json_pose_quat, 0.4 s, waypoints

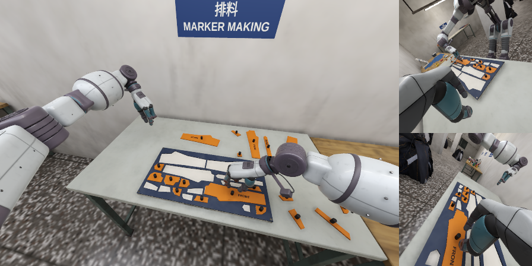R 549 -68 64, 2 7 -100, 18 98 7, 14, tips 21 34 153, 23 82 155, 9 55 89. L 785 424 174, -4 -7 -100, 43 90 -7, 13, tips 21 -35 154, 23 -81 155, 9 -54 92. Base. Camera 220 17 604, 76 15 -63, 20 -98 0
{"right": {"position": [0.549, -0.068, 0.064], "rotation": [0.005, 0.090, 0.995, 0.033], "gripper": 0.014, "thumb": [0.021, 0.034, 0.153], "index": [0.023, 0.082, 0.155], "middle": [0.009, 0.055, 0.089]}, "left": {"position": [0.785, 0.424, 0.174], "rotation": [0.011, -0.219, -0.975, 0.036], "gripper": 0.013, "thumb": [0.021, -0.035, 0.154], "index": [0.023, -0.081, 0.155], "middle": [0.009, -0.054, 0.092]}, "base": [0.000, 0.000, 0.000]}

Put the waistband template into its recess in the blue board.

{"right": {"position": [0.647, -0.130, 0.086], "rotation": [0.014, 0.303, 0.952, 0.033], "middle": [0.009, 0.055, 0.092]}, "left": {"middle": [0.008, -0.054, 0.092]}}
